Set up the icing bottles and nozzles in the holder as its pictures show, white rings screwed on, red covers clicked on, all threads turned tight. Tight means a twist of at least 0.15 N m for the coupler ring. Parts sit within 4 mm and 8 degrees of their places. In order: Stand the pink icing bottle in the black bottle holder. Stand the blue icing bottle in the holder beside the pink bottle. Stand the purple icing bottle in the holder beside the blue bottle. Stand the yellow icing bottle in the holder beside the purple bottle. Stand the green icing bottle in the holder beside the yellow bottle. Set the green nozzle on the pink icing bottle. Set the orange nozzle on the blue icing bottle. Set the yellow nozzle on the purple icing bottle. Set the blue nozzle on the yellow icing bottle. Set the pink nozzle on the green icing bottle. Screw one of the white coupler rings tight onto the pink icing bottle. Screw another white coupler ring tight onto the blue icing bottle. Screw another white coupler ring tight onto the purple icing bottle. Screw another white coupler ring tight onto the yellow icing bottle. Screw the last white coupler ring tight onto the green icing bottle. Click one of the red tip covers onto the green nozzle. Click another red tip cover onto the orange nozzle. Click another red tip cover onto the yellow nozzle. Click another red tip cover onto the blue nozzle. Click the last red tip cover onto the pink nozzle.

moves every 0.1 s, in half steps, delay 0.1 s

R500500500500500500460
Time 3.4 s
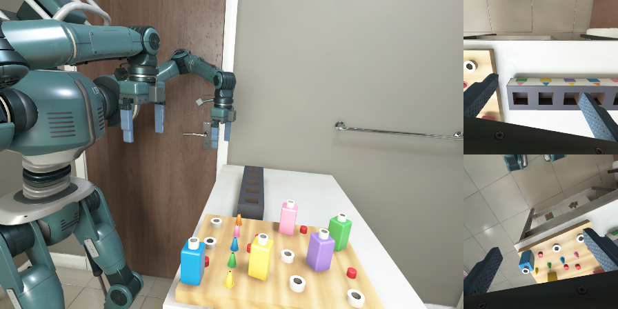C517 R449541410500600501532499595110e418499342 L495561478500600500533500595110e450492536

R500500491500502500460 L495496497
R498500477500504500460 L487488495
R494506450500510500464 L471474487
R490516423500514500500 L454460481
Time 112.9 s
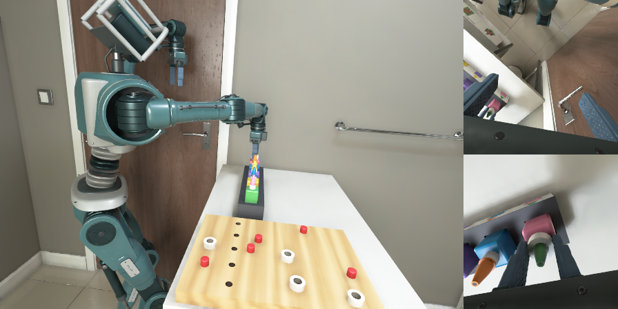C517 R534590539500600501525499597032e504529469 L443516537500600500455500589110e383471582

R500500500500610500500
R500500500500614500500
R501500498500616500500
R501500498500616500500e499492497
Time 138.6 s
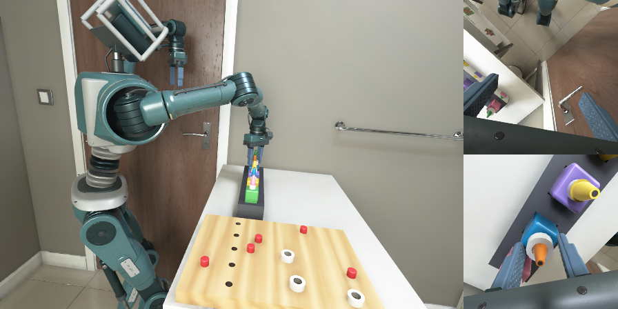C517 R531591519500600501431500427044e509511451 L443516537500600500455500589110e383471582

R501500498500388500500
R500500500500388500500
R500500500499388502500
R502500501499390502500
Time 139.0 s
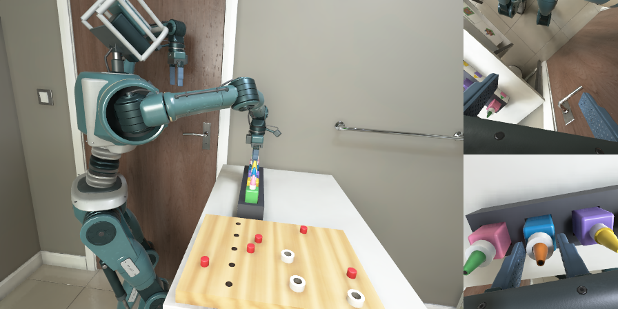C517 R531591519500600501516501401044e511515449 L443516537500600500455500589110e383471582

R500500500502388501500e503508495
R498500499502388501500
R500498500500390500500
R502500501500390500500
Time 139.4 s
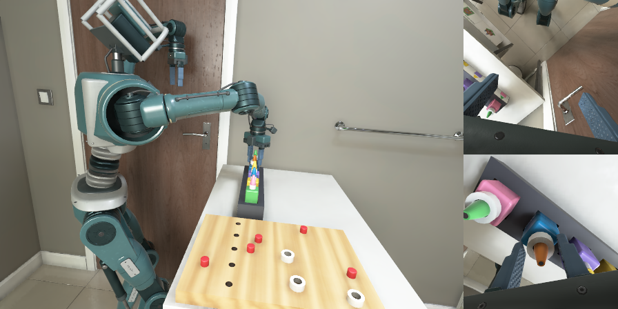C517 R531590519499600501582501443044e511518448 L443516537500600500455500589110e383471582

R500500500500388500500
R500500500500388500500
R500500500500388500500
R500500500500390500500
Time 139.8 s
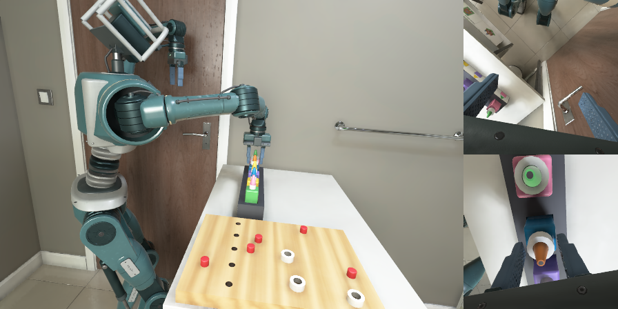C517 R532590519500600501598500520044e512520448 L443516537500600500455500589110e383471582

R500502500499388502500
R500500500499388502500e500504500
R500500500502388501500
R500500500502396501500
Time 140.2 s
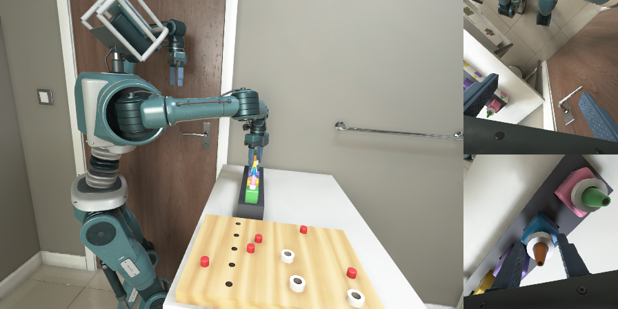C517 R532590519499600500553500585044e512522447 L443516537500600500455500589110e383471582

R500500500500434500500
hold
R500500500500496500500
R500500500500500500482
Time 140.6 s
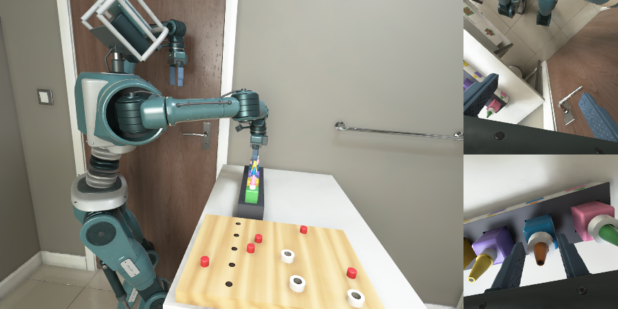C517 R532590519500600501516499599044e513523447 L443516537500600500455500589110e383471582

hold
hold
hold
R500500500500508500500
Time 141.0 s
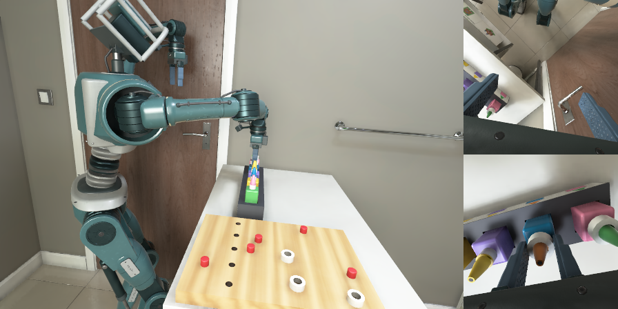C517 R532590519499600501515499599033e513523447 L443516537500600500455500589110e383471582

R500500500500546500500
R500500500500588500492
R500500500500610500500
R500500500500614500500e498488504
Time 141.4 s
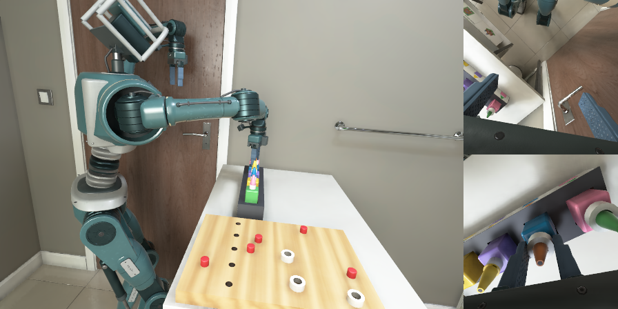C517 R532590519499600501555500584033e512522447 L443516537500600500455500589110e383471582

R500500500500614500500
R500500500501614498500
R500500500501616498500
R500500500500616500500e497486505
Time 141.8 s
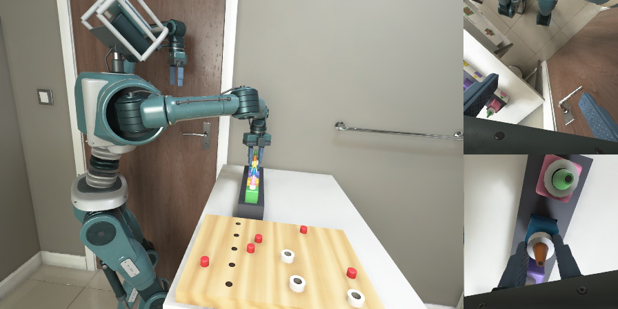C517 R532590519499600501599500516033e512520447 L443516537500600500455500589110e383471582

R500500500500614500500
R500500500498614499500
R500500500498614499500
R500500500498614499500
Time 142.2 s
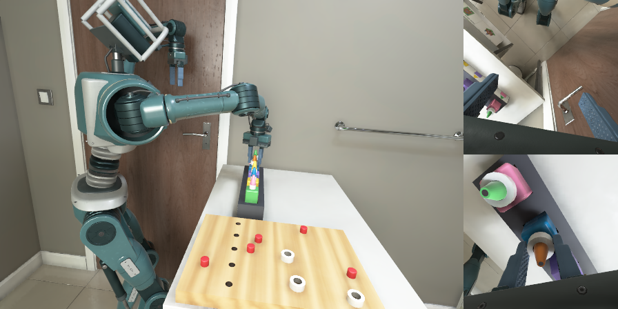C517 R532590519499600501578501438033e511517448 L443516537500600500455500589110e383471582

R500500500500614500500e495482506
R500500500500614500500
R498500499498614499500
R498500499498614499500
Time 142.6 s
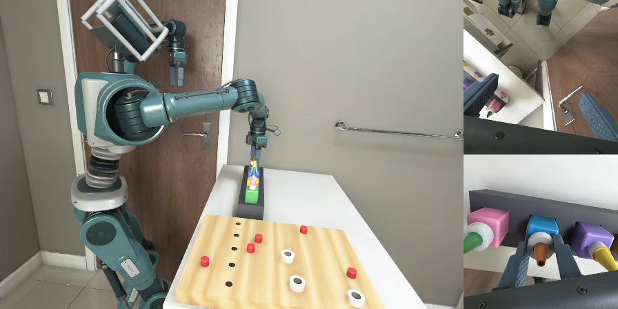C517 R532591519499600502517502402033e511515449 L443516537500600500455500589110e383471582

R498500499499614502500
R498500499499616502500
R498500499497616501500e491482513
R498500499499614502500
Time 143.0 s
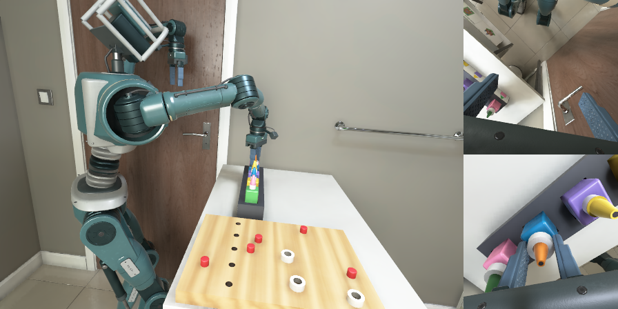C517 R532591519500600501431501428033e509511451 L443516537500600500455500589110e383471582

R498500499499614502500
R498500499499608502500
R498500499499568502500
R498500499499526502500
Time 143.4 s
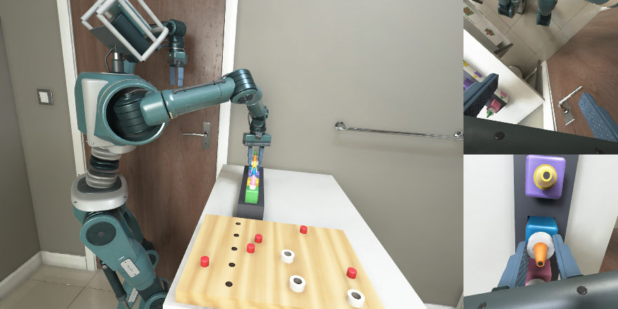C517 R532591519500600501400500490033e508508453 L443516537500600500455500589110e383471582

hold
hold
R498500499499500502511
hold
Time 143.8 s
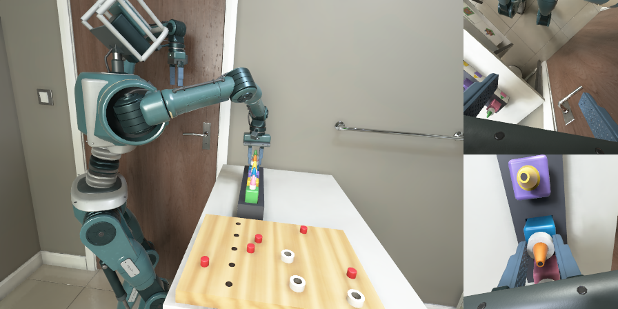C517 R532591519500600501400500502033e508508453 L443516537500600500455500589110e383471582

hold
hold
R502500501500492500500
R500500500500454500500
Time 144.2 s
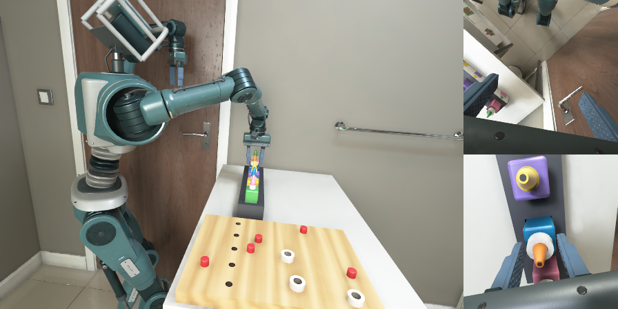C517 R531591519499600501400499502044e508508453 L443516537500600500455500589110e383471582

R500500500500412500500
R501500498500390500500
R503500499500386500500
R500500500500384500500
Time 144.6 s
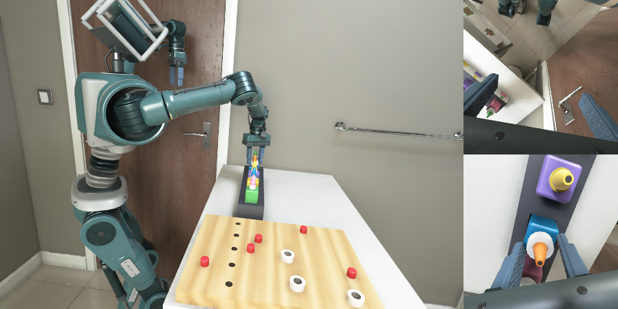C517 R532591519499600501418500443044e509512451 L443516537500600500455500589110e383471582

R500500500500386500500
R500500500500386500500
R500500500500384500500e504510493
R500500500500384500500
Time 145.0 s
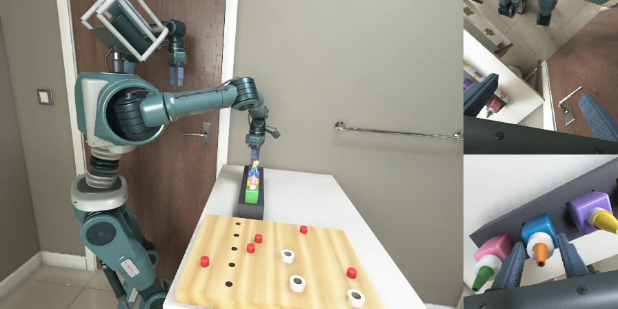C517 R532591519500600501488501401044e511515449 L443516537500600500455500589110e383471582

R500500500500386500500
R500500500500386500500
R500502500499386502500
R501500498499384502500
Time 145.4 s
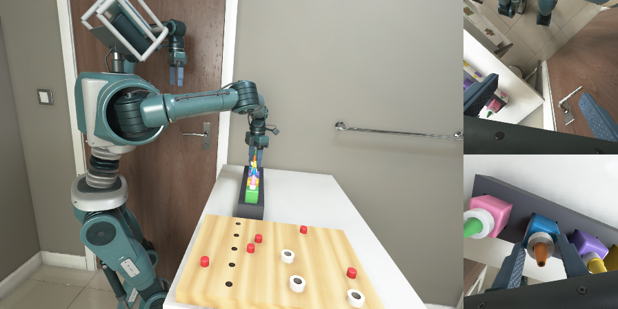C517 R531591519500600501565501424044e511518449 L443516537500600500455500589110e383471582

R500500500502386501500
R500500500502386501500e502506496
R500500500500384500500
R500500500500384500500
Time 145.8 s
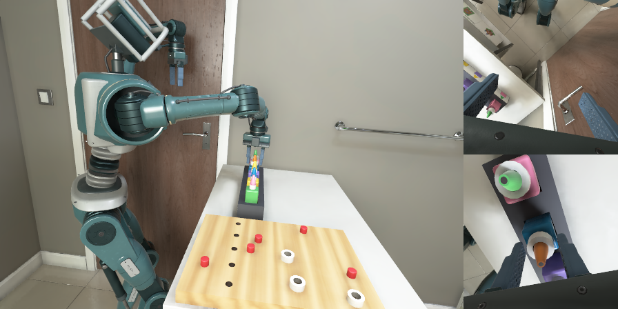C517 R532591519499600501600501497044e512520448 L443516537500600500455500589110e383472582

R500500500500384500500
R501500498500386500500
R501500498500386500500
R500500500500386500500
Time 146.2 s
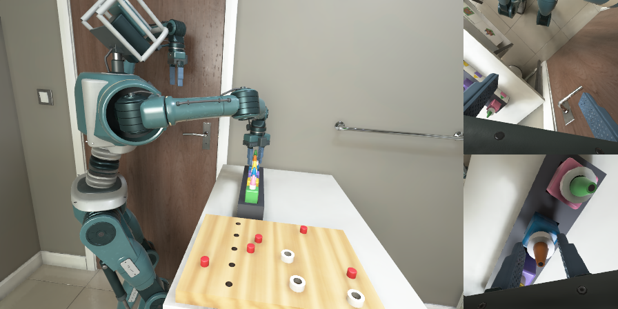C517 R532591519500600501576500565044e512521447 L443516537500600500455500589110e383472582

R500500500500386500500
R500502500499386502500
R500502500499384502500e500502504
R500500500500384500500
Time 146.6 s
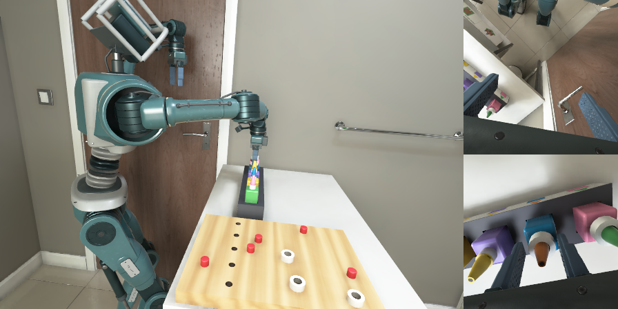C517 R532591518499600501503499600044e513524446 L443516537500600500455500589110e383472582

R500498500500394500500
R500500500500432500500
R500500500500474500500
hold
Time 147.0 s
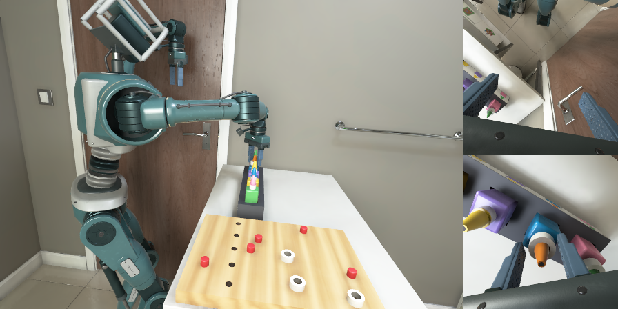C517 R532591519500600501437499577044e513524446 L443516537500600500455500589110e383471582

R500500500500500500478
hold
hold
hold
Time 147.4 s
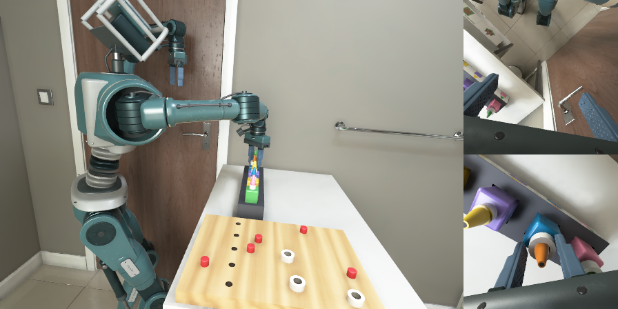C517 R532591519500600501436499577035e513524446 L443516537500600500455500589110e383471582

hold
hold
R500500500500508500500
R500500500500546500500
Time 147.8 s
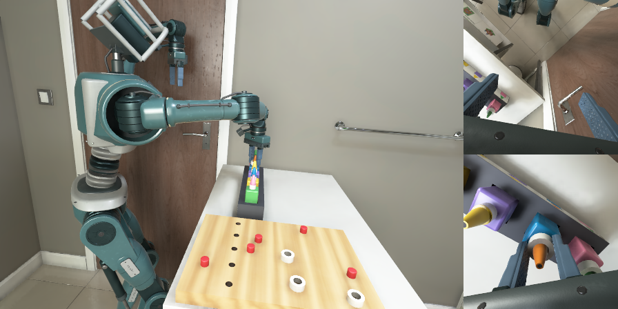C517 R532591519500600501436499577032e513524446 L442516537500600500455500589110e383471582

R500500500500588500500
R500500500500610500500
R500500500500614500500
R500500500500614500500e498488504
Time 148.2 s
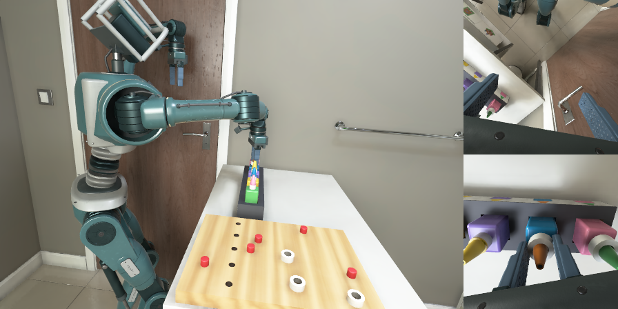C517 R532591519499600501494499600032e513524447 L443516537500600500455500589110e383471582

R501500498500614500500
R501500498501614498500
R501500498498616499500
R501500498498616499500
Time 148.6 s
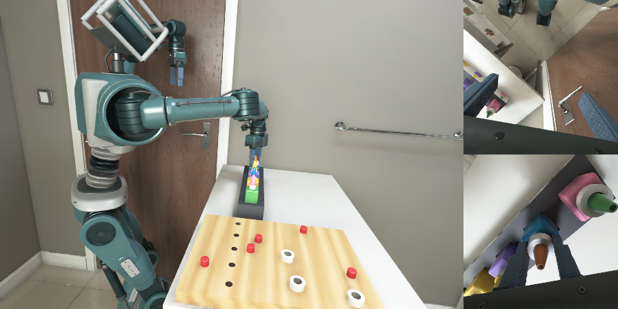C517 R531591519499600501569500572032e512522447 L442516538500600500455500589110e383472582

R501500498498616499500e497486505
R501500498498616499500
R501500498498614499500
R501500498498614499500
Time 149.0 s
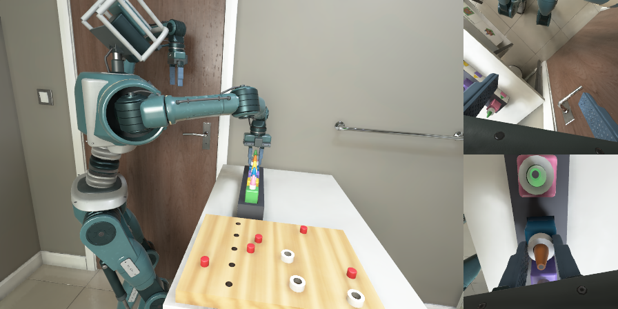C517 R532591519499600501599501486032e512520448 L443516538500600500455500589110e383471582

R500500496498616499500
R500500496498618499500e495482504
R500500500498620499500
R502500501500620500500
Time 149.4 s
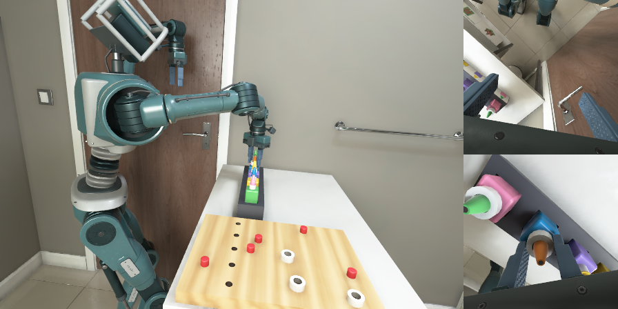C517 R531591519499600501567501425034e512518448 L442516537500600500455500589110e383471582

R503500499500612500500
R501500498500574500500
R503500499498530499500
R504500497
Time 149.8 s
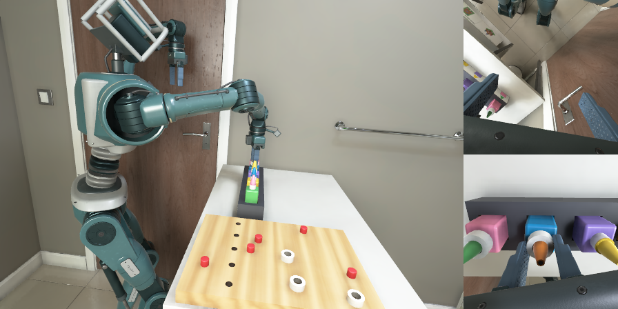C517 R531591519499600501511501401033e511516449 L442516538500600500455500589110e383471582

hold
R504500497500506500512
hold
hold
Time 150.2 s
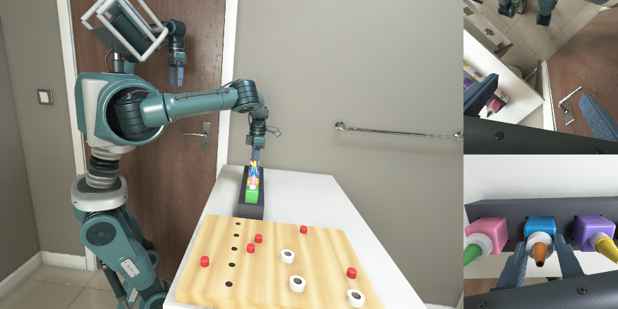C517 R532591518499600501509501400045e511516449 L443516537500600500455500589110e383471582

hold
R499496502
R500482500500494500500
R499464497500486500500
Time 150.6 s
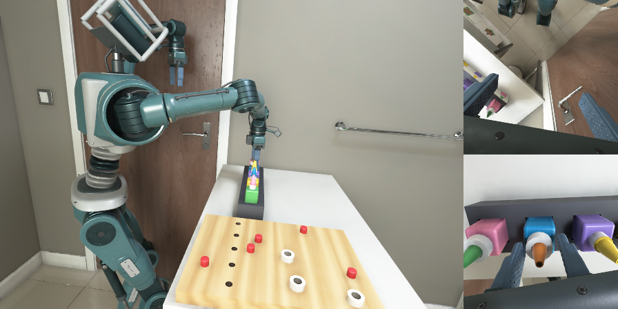C517 R532591519499600501508501400045e511515449 L443516537500600500455500589110e383471582

R501436489498474499500
R501418476498466499500
R505422451500462500500
R507444425499460502503
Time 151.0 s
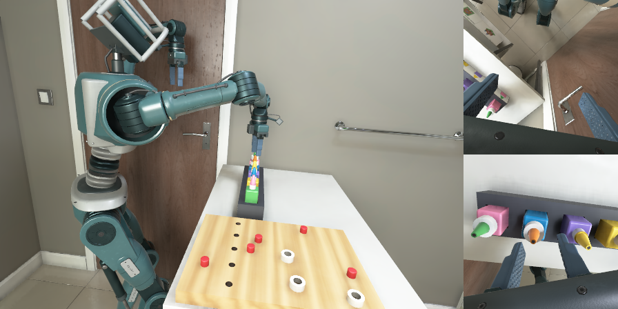C517 R532575513500600501531501405045e510508442 L442516538500600500455500589110e383471582

R511470409499460502500e502480413
R510490402500460500500
R510506397498462499500
R510516397498462499500
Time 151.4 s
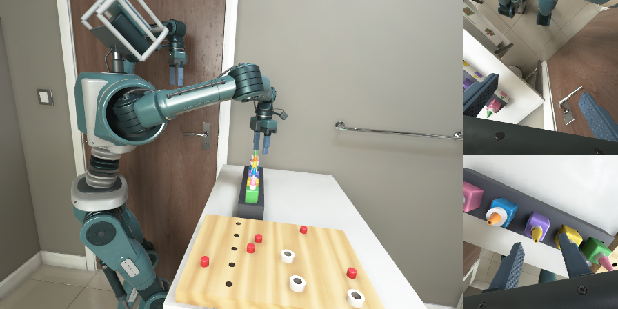C517 R534571493500600500558500418048e510506422 L442516537500600500455500589110e383471582

R511522400499462502500
R511522400499460502500
R509520399497460501500
R509520399498460499500e473520417
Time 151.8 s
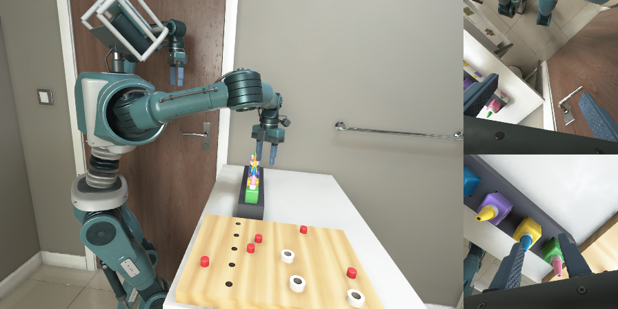C517 R537576472500600500579500438048e507510403 L443516537500600500455500589110e383471582

R510520402500462500500e469520421
R511520400500462500500e465524424
R509520399499460502500e461528426
R509520399499460502500e459528432
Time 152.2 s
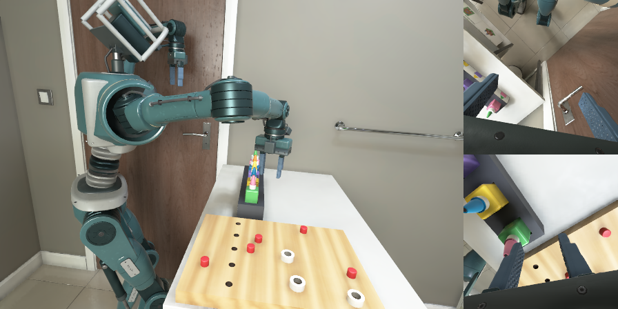C517 R539579453501600501591500459048e502514390 L443516537500600500455500589110e383471582

R511520400498460499500
R511520400498460499500
R509520399499460502500
R509522399499460502500
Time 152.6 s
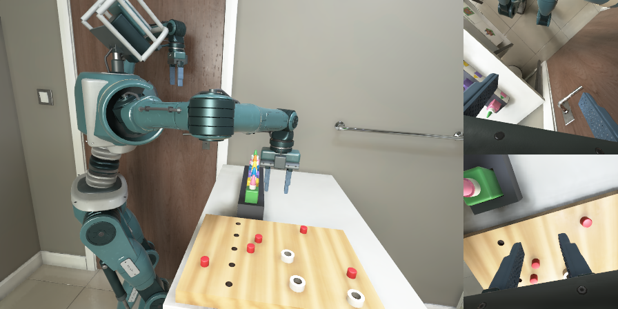C517 R541584429501600501600499491048e490522373 L443516537500600500455500589110e383471582

R508522401500462500500
R508524401500462500500
R509528403500460500500
R507538407499460502500
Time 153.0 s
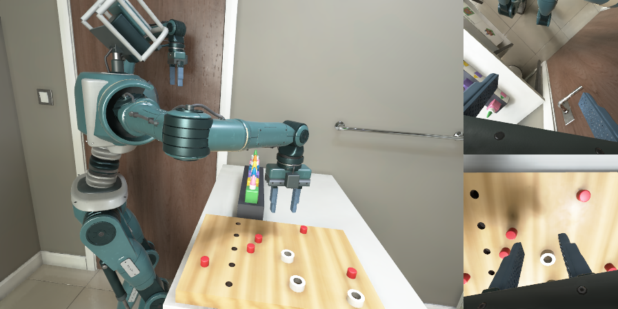C517 R543589411501600501599499516048e483527367 L442516537500600500455500589110e383471582

R507552416500460500500
R507560429500462500500
R505556455500470500500
R501544480500480500500
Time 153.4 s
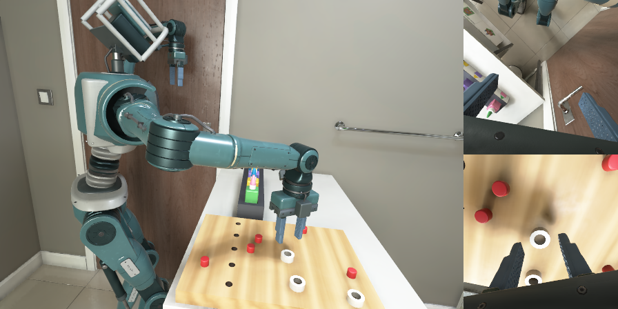C517 R545601394501600502590499544048e477532363 L443516537500600500455500589110e383471582

R500524496498490499500
R500508500498496499500
R500500500
hold
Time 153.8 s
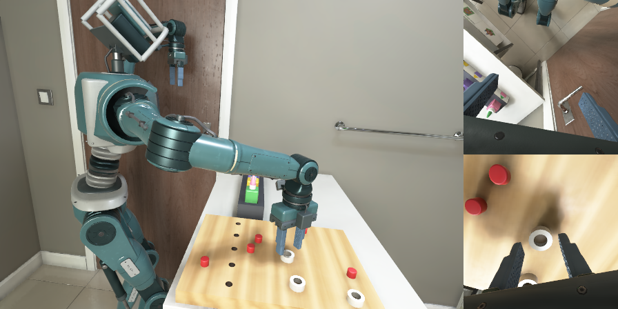C517 R545604393501600501588499548048e477532363 L443516537500600500455500589110e383471582

R500502500
R500512500
R500524500
R500528500
R500524500
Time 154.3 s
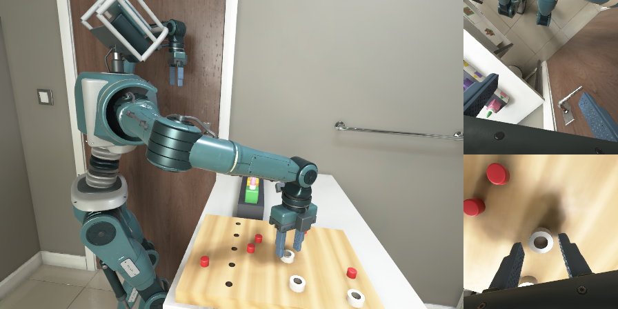C517 R545608393501600501588499548048e478532364 L443516537500600500455500589110e383471582

R500514500
hold
hold
R500498500502500501478
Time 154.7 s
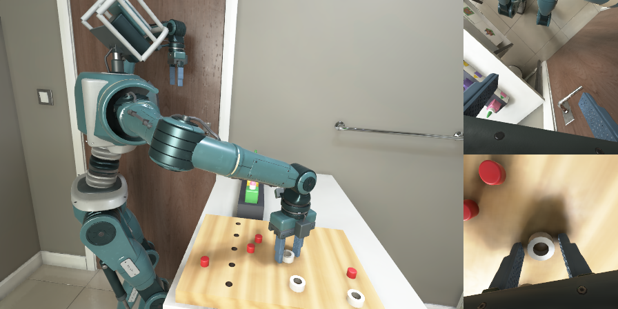C517 R545610393501600501588499548048e479532364 L443516537500600500455500589110e383471582

hold
R500500500
hold
hold
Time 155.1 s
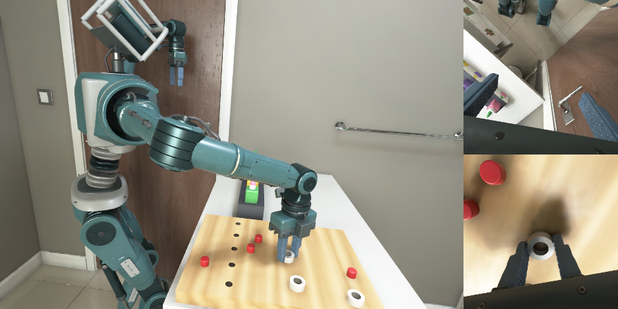C517 R545610393501600502588498548033e479532364 L443516537500600500455500589110e383471582

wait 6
R500502500
hold
hold
R499484502500492500500
R499464506500482500500
R499444520500470500500
R494438533497464501500
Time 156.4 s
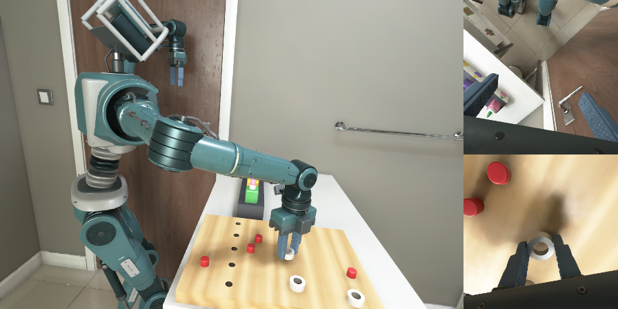C517 R545605394501600502583498556033e478532363 L443516537500600500455500589110e383471582

R493440548497460501500
R493450562499460502500
R493460571502460501500
R491468574502460501500
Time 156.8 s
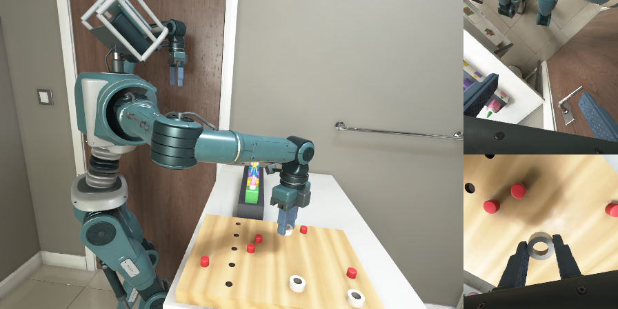C517 R543594403500600501566499575033e479530364 L442516537500600500455500589110e383471582

R489474578500458500500
R489478578500460500500
R491482579500460500500
R490484580500460500500
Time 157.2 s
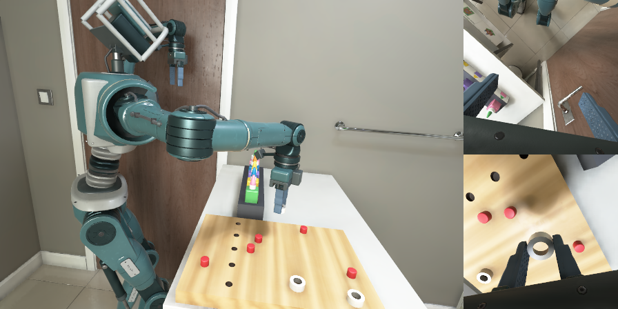C517 R541588421500600501538499592033e487527370 L443516537500600500455500589110e383471582

R490482580500460500500
R488482579502460501500
R488484579502460501500e535474541
R490484580500460500500e537476546
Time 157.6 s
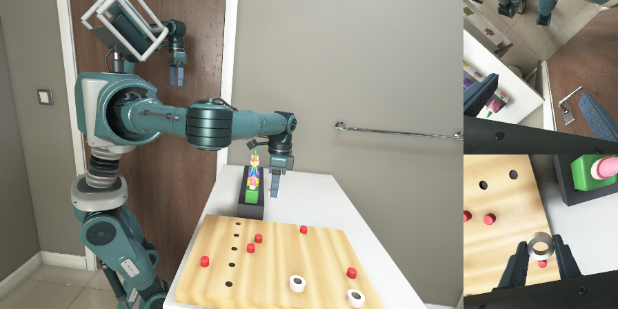C517 R538584438500600501509499600033e495523378 L443516537500600500455500589110e383471582

R491482579500460500500e537478550
R488484579500460500500
R490482580501460498500
R490484580502458501500
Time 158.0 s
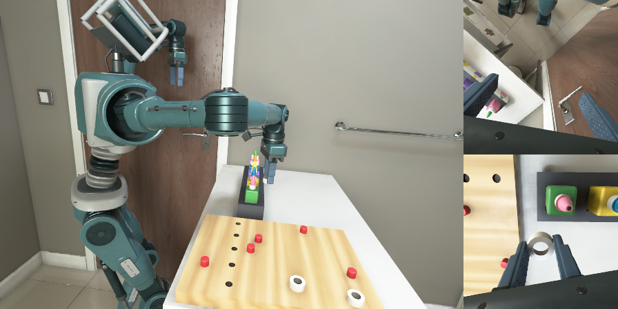C517 R536581455500600500479500598033e503519389 L443516537500600500455500589110e383471582

R491482579502460501500
R489482578500460500500
R488484579500460500500
R488486579500460500500
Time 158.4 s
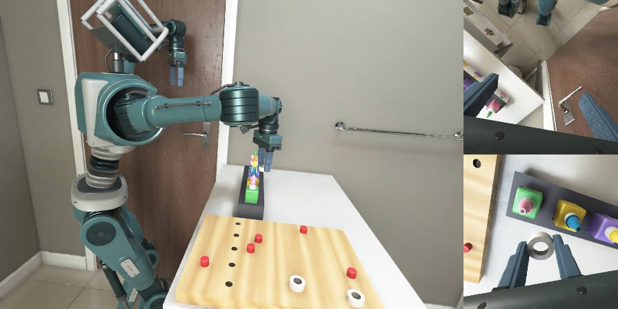C517 R534577469500600501455499589033e507517399 L443516537500600500455500589110e383471582

R490486580500460500500e519486568
R490490580502460501500e515484568
R490496580503460499500e514494570
R490506576501460498500e512504569
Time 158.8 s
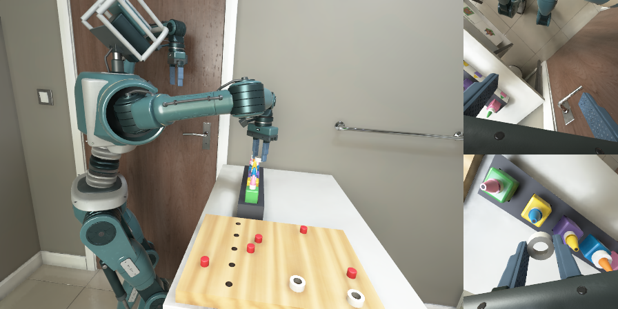C517 R531575488499600501428499569033e512514417 L443516537500600500455500589110e383471582

R491518556500468500500
R495524536500476500500
R499518515
hold
